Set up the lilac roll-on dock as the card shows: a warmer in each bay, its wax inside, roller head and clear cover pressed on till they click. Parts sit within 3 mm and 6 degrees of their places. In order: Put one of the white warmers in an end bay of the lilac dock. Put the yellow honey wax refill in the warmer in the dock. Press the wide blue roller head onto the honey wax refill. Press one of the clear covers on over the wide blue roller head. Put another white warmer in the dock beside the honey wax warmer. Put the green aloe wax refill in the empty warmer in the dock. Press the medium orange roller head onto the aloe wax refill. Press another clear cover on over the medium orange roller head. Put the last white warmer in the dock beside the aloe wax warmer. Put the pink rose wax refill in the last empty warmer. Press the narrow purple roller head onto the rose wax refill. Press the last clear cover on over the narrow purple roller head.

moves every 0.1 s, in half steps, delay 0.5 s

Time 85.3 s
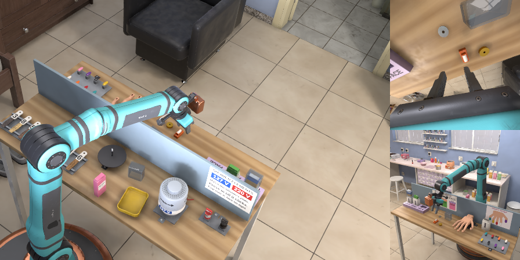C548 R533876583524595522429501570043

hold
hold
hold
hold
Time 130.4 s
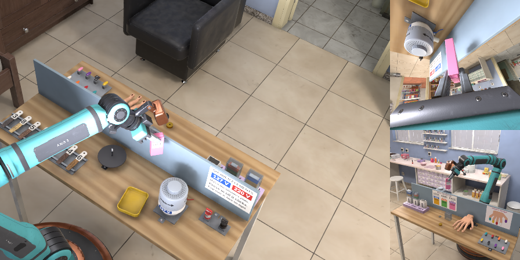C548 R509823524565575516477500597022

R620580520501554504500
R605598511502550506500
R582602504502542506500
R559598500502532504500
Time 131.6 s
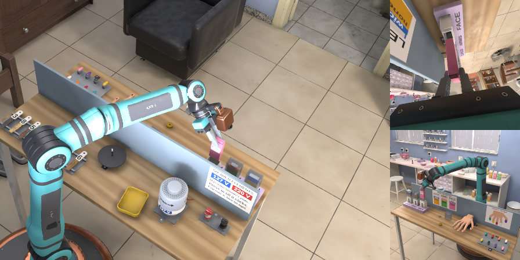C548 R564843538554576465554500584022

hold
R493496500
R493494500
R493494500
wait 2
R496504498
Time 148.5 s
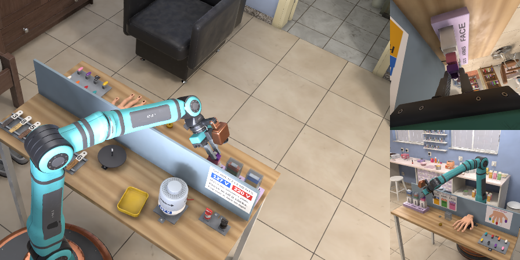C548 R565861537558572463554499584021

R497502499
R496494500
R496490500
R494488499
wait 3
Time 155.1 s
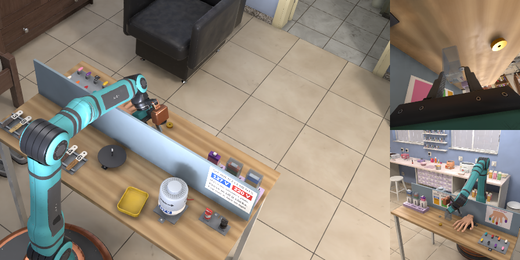C548 R505883577545581461565500576044

R499492498
R499484498
R499470498
R499460498
R499456498
R499460498
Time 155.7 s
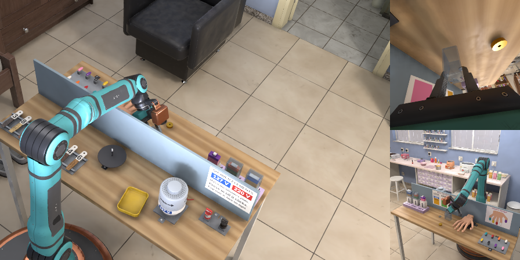C548 R505883577545581461565500576036

R500472500
hold
hold
R500498497
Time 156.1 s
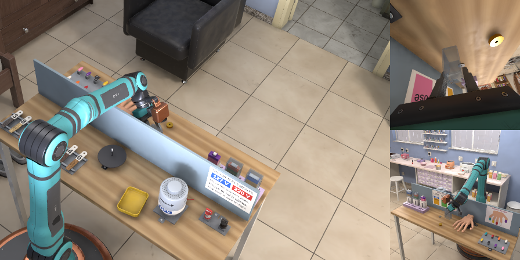C548 R505879577545581461565500576036

hold
hold
R509476492
R521456485500498500500
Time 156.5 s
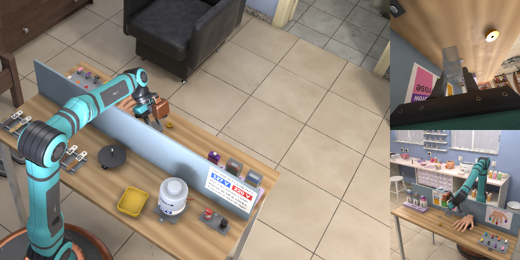C548 R505875577545581461565500576036

R545436467
R569430452500494500500
R592426435502494499500
R606424427502492499500
R613424421502492499500
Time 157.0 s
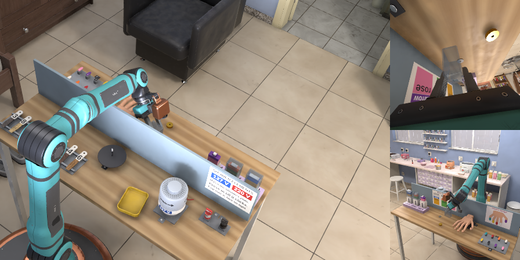C548 R505874576545581461565500576036

R616426420499492498500
R617426419499492498500
R616428422499492498500
R613432421499492498500
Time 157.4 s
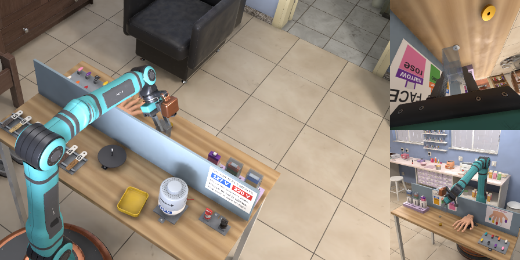C548 R515864570545581463563501578036

R609436426499492498500
R599446432500492497500
R587458440501492497500
R570478450
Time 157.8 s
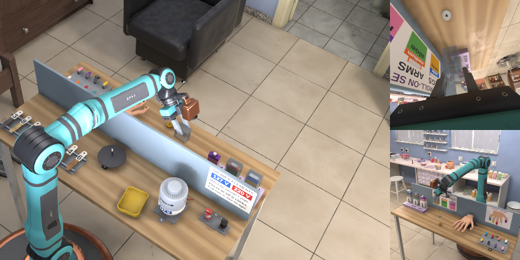C548 R534851557547581465560500580036

R554494462499496498500
R534516476
R519528485
R506524494
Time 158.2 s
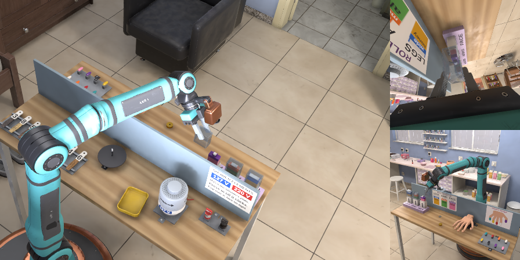C548 R553841545548581467556500583036

R501514497
hold
hold
hold
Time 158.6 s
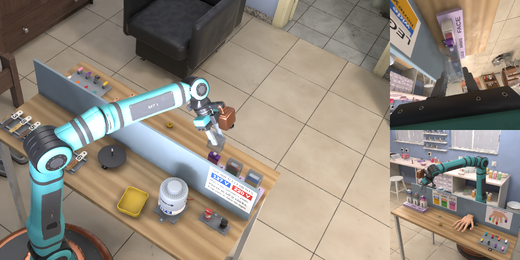C548 R564839538549581469554500584036

hold
hold
R496496500
hold
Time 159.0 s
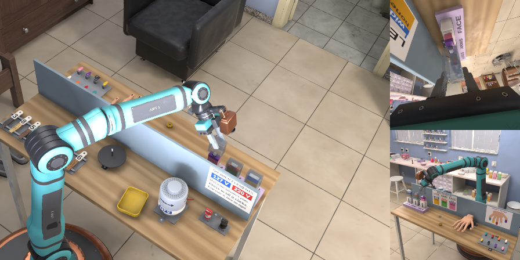C548 R565843537550581468553500585036

R494496499
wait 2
R497496499
hold
R497498499
R498510501
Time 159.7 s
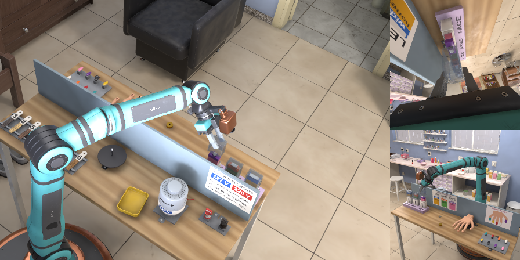C548 R565843537550581468553500584036

R498522501
R498540501
R497552499
R497556499
R497550499
R497538499
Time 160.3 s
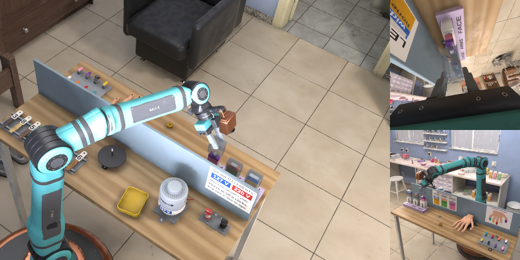C548 R565844537550581469553500584036

R497526499
R497516499
R497512499
R497510499
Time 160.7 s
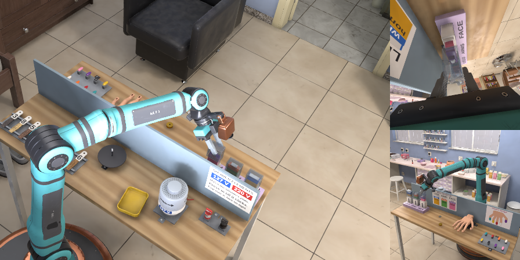C548 R565852537550581468554500584036

R497512499
R499514498
R501518497
R502520496
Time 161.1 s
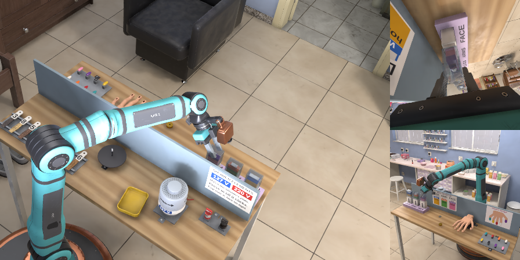C548 R565857537550581468553500584036

R502524496
R504526495
R504528495
hold
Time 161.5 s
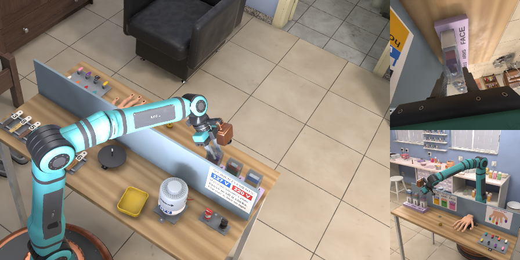C548 R565860537550581468554500584036

R505524497
R503514498
R500504500501500502500
R497494499
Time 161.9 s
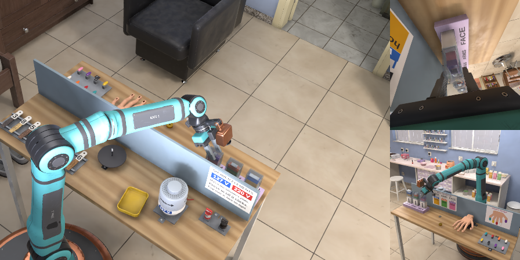C548 R565860537550581469554499584036

R497488499
R497486499
hold
hold
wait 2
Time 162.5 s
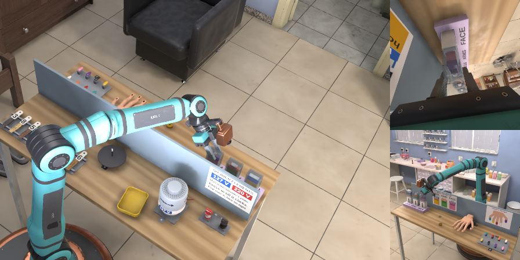C548 R565860537550581468554500584036

R496500500
R496504500500500500515
R496506500
R497502499
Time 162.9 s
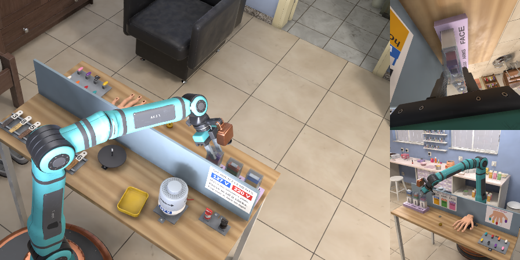C548 R565859537550581469554500584036

hold
hold
hold
R492476503
R487454506
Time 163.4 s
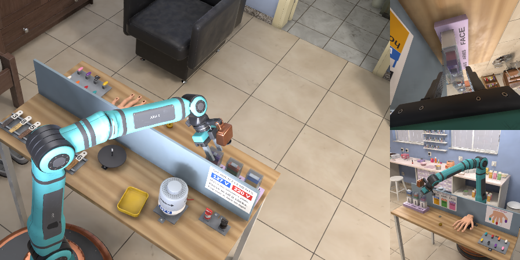C548 R565860537550581469554500584051

R478426509
R468412513
R451408517
R432412520500500500540
R411416523500500500540
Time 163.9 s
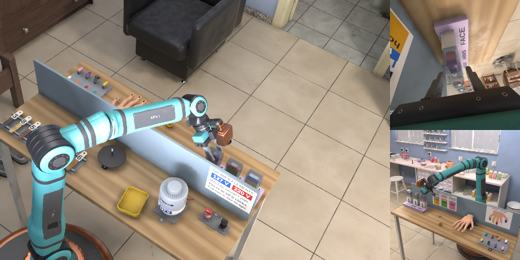C548 R565860537550581469554500584051

R396418526500500500540
R398424527500500500539
R410432522
R431446518
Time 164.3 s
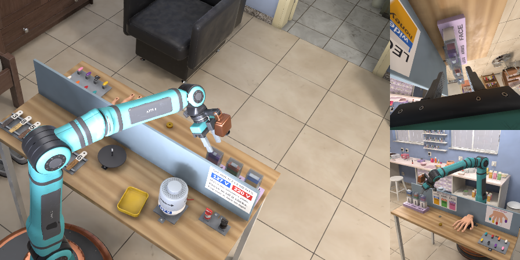C548 R560847539550581469554500584051

R448456512
R469472508
hold
hold
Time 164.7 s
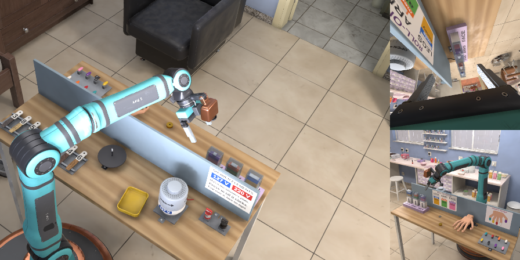C548 R545833543550581469553500584110

hold
hold
hold
hold
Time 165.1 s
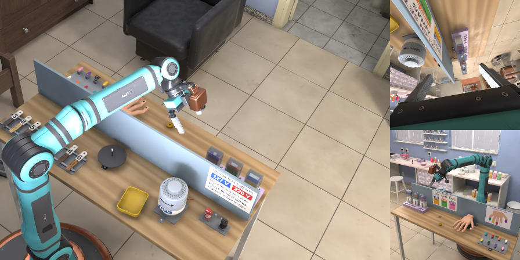C548 R535826546550581469554500584110

hold
hold
hold
hold
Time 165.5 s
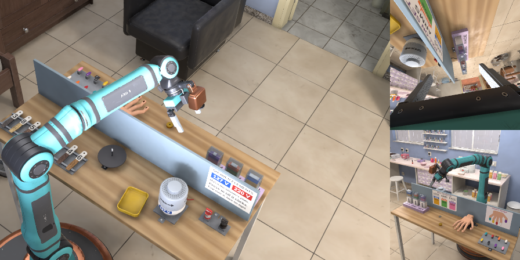C548 R535825546550581469554500584110

hold
hold
hold
hold
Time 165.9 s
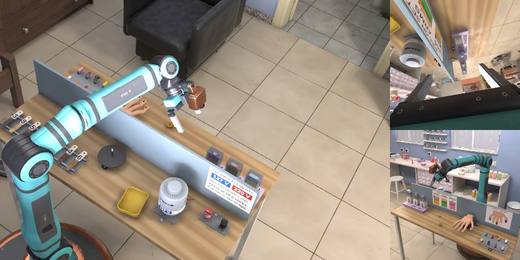C548 R535825546550581469554500584110

done
